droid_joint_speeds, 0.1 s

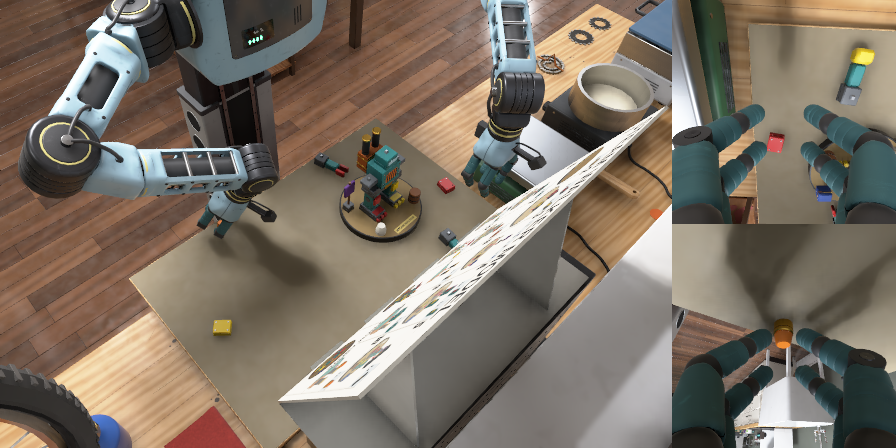R joints 92 59 -127 132 -94 86 -49, 221 -261 904, -42 -26 -87, 52 -85 0, 19, tips 18 -17 131, 19 18 131, -19 18 131, -19 -18 131. L joints 94 32 -104 77 -84 79 -44, 553 170 986, 0 0 -100, 3 -100 0, 31, tips 19 24 131, 19 -24 131, -19 -23 131, -19 23 131. Torso joints 765. Base. Camera 853 -526 1796, -42 40 -81, 67 74 2

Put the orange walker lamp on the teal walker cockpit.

[-0.01, -0.01, 0.00, -0.01, 0.00, -0.01, 0.00, 0.89, 0.000, 0.018, -0.009, 0.000, -0.031, -0.018, 0.000, -0.038, -0.019, 0.000, 0.033, -0.019, 0.00, 0.00, 0.00, 0.00, 0.00, 0.00, 0.00, 0.72, 0.000, 0.000, 0.000, 0.000, 0.000, 0.000, 0.000, 0.000, 0.000, 0.000, 0.000, 0.000, 0.000, 0.000, 0.000, 0.00]
